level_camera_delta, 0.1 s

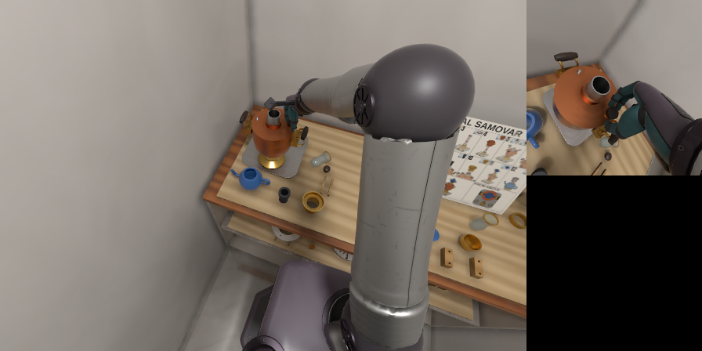R 94 603 563, 1 100 -1, -13 1 99, 28, tips 15 25 124, 24 68 125, 6 68 125, -10 41 59, -22 39 54. Base. Camera 857, 0 86 51, 100 0 0

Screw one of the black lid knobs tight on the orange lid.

R499496502501470501501t500500500i499501500m501501501r500500505l500500502 B500500500
